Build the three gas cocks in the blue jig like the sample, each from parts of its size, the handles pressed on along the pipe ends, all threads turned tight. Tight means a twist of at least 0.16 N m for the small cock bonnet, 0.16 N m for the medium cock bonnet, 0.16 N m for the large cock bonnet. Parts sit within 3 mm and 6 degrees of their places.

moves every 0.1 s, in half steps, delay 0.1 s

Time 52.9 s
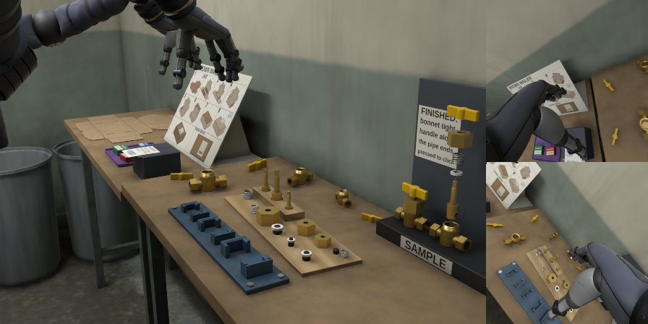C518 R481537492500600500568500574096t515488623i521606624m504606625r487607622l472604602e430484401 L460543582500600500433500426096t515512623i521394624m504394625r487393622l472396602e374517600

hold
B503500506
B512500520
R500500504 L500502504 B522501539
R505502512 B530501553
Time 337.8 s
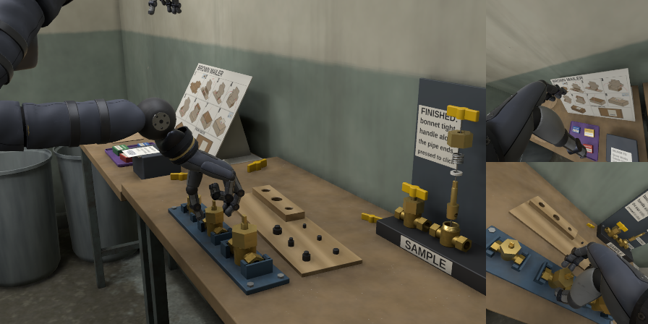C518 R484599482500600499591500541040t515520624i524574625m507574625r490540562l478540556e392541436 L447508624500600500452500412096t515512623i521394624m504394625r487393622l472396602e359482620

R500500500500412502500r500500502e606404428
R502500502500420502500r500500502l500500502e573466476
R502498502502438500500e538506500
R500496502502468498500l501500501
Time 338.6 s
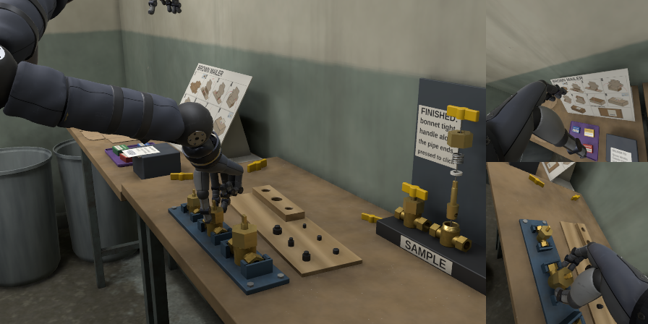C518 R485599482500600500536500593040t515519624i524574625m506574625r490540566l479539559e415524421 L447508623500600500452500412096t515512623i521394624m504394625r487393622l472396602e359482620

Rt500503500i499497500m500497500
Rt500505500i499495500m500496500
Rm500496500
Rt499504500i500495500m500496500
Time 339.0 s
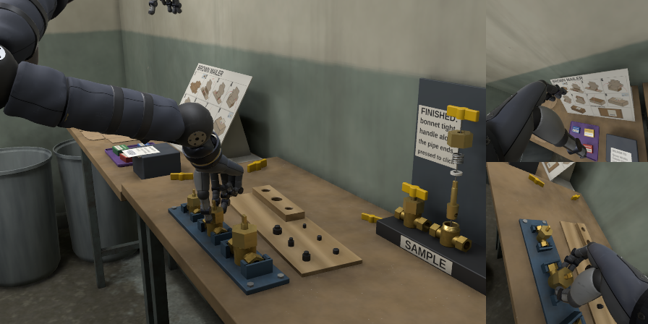C518 R485599482500600500536500593033t516523624i523571625m506571625r490540566l479539560e415524421 L447508623500600500452500412096t515512623i521394624m504394625r487393622l472396602e359482620

Rt499503500i501500500m500500501
Rt500502500i500498500m500499500
Rt501510497i499494498m500495498r500500498l500501498
Rt502518495i498490497m499491496r500500497l500500497
R500500500500504500500t502520494i499489497m499490496l501500497e492508504
R500500500500542500500i499488498m499490497r500500497l501500497e436554534
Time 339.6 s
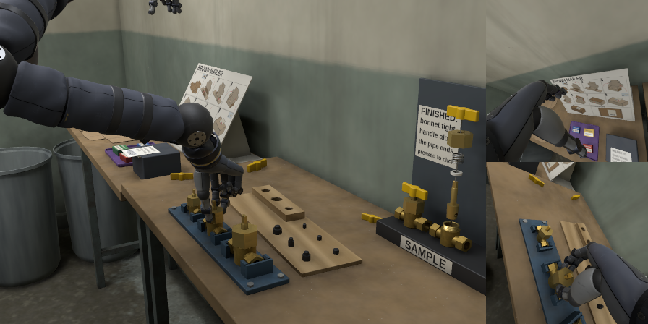C518 R485599482500600500536500593029t515526624i523570625m506570625r490540564l479539558e415524421 L447508623500600500452500412096t515512623i521394624m504394625r487393622l472396602e359482620

R500500500500580500500m500490497r500500497e390590568
R498498498500564500500i499489497r500500497l500500498
R498498498500526500500r500500497l500500498
hold
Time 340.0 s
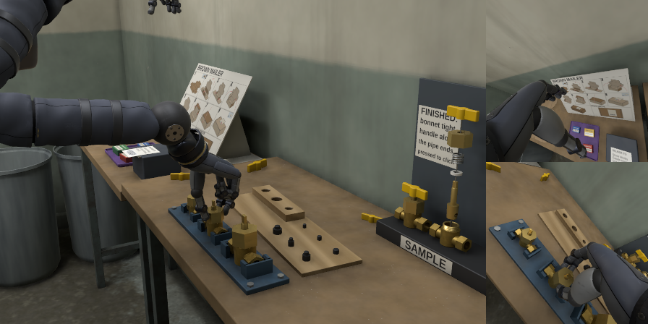C518 R484599482500600500570500571029t515526624i524569625m507570625r490540561l479539555e399537430 L446508624500600500452500412096t515512623i521394624m504394625r487393622l472396602e359482620

R502500498r500501497l500501498
hold
Rt502516496i498491498m499492497
Rt500506499i499497499m500497499r500500501
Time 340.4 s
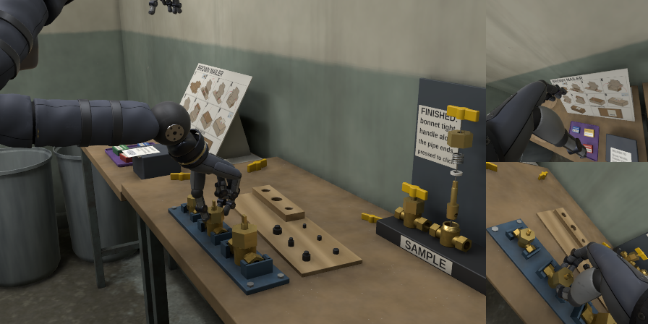C518 R485599482500600500570500571029t515526624i524569625m507569625r490540558l479540553e399537431 L447508623500600500452500412096t515512623i521394624m504394625r487393622l472396602e359482620

Rt500499500i500501500m500501500l500499501
Rt500498500i501502500m500502500r500499501
Rt500497500i500503500m500503500
Rt500497500i500503500m500503500
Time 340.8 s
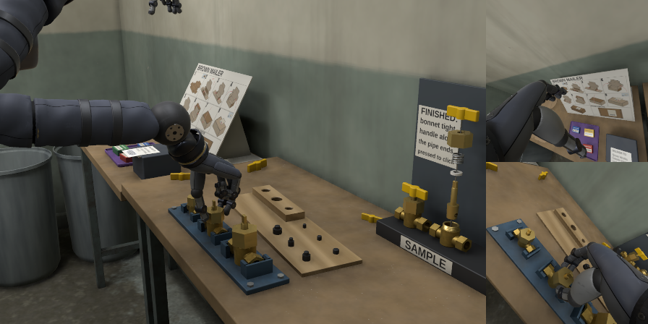C518 R485599482500600500570500571032t515524624i524571625m507571625r490540559l478539553e399537431 L447508623500600500452500412096t515512623i521394624m504394625r487393622l472396602e359482620

Rt500497500
Rt500497500r500500502l501500502
R500500502500496500500l500500503
R500500502500466500500r500501504l500500503e529488484
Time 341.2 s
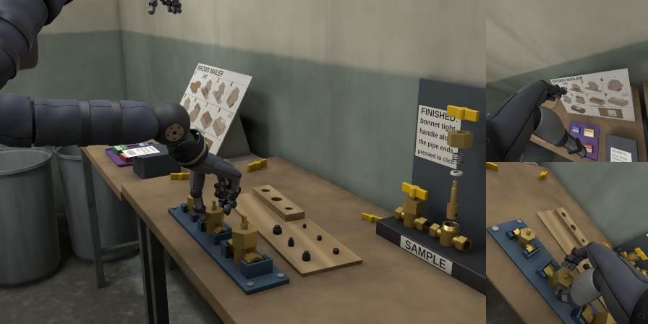C518 R485599482500600500570500571039t515520624i524574625m507574625r491539560l479539554e399537430 L447508623500600500452500412096t515512623i521394624m504394625r487393622l472396602e359482620

R500502500498430500500i500501500r500501504l500500503e548504491
R502500498500412500500l501500503e559526509
R502498500502406500500e576514502
R500498502500404500500r499500502
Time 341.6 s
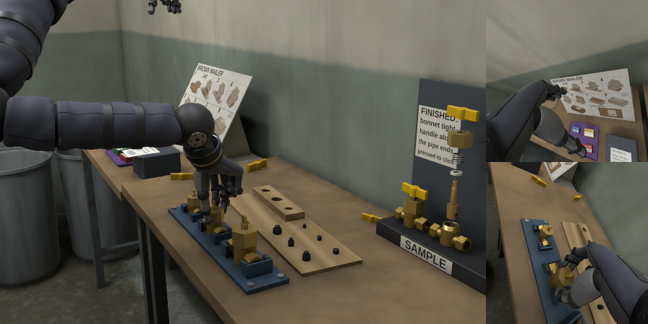C518 R484600482500600500534501594040t515520624i524575625m507574625r491540564l479539558e407539430 L447508623500600500452500412096t515512623i521394624m504394625r487393622l472396602e359482620

R500500502500406500500l500500501
R500500498500436500500r500500501
hold
R498500500500496500500
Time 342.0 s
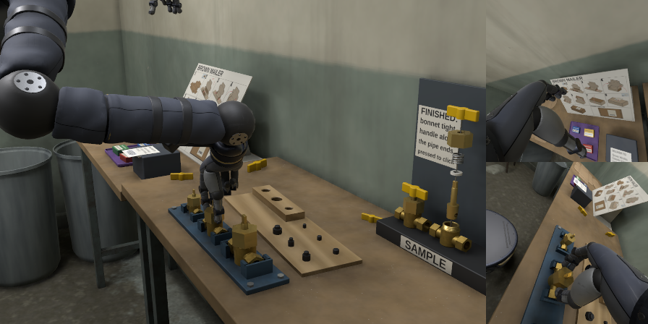C518 R485599482500600500472500596040t515520624i524575625m507574625r490540566l479539559e426535428 L447508623500600500452500412096t515512623i521394624m504394625r487393622l472396602e359482620

R498498500
Rt500502500i500498500m500498500
Rt500504500i500495500m500495500
hold
